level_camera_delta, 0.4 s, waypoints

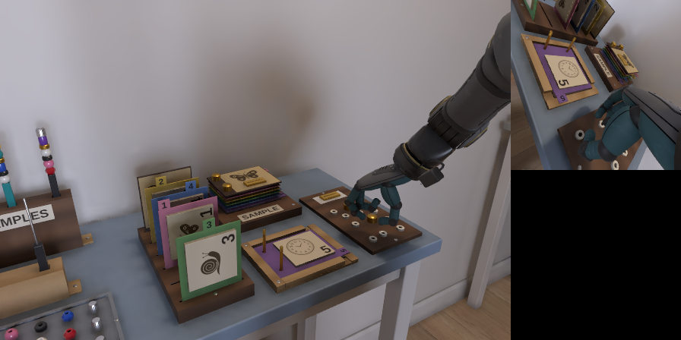R 193 357 577, 0 100 -7, -81 4 58, 13, tips 14 21 90, 15 55 91, 5 37 61. Base. Camera 399, -1 40 92, 100 2 0

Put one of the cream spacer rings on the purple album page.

R505502500508485500501t500500500i500501501m500500501
